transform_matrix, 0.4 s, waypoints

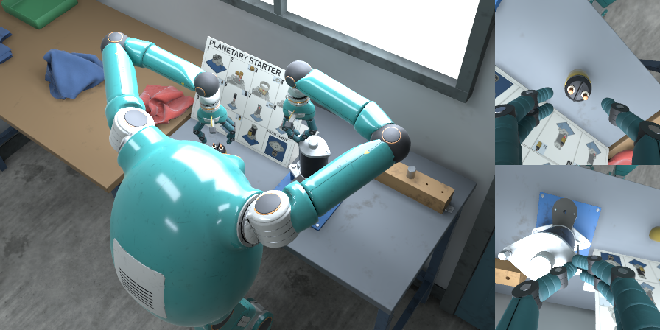R 385 -58 236, 0 0 -100, -29 96 0, 0, tips 0 -9 145, 12 1 144, -12 10 146. L 308 210 121, 1 0 -100, -65 76 0, 62, tips 0 40 146, 12 -39 147, -12 -39 147. Base. Camera -500 -706 1465, 45 44 -78, 63 -77 -8
right matrix: -0.956 -0.293 -0.001 0.385 -0.293 0.956 -0.001 -0.058 0.001 0.000 -1.000 0.236; gripper: 0.000; thumb: 0.000 -0.009 0.145; index: 0.012 0.001 0.144; middle: -0.012 0.010 0.146
left matrix: -0.759 -0.651 0.006 0.308 -0.651 0.759 0.005 0.210 -0.008 0.000 -1.000 0.121; gripper: 0.062; thumb: 0.000 0.040 0.146; index: 0.012 -0.039 0.147; middle: -0.012 -0.039 0.147
base: 0.000 0.000 0.000

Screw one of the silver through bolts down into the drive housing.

right matrix: -0.789 0.614 -0.003 0.386 0.614 0.789 0.000 -0.052 0.002 -0.002 -1.000 0.236; thumb: 0.000 0.000 0.141; index: 0.012 0.000 0.143; middle: -0.012 0.001 0.143
left matrix: -0.759 -0.651 0.006 0.308 -0.651 0.759 0.004 0.211 -0.007 0.000 -1.000 0.121; gripper: 0.063; middle: -0.012 -0.040 0.147
base: -0.001 0.000 0.000
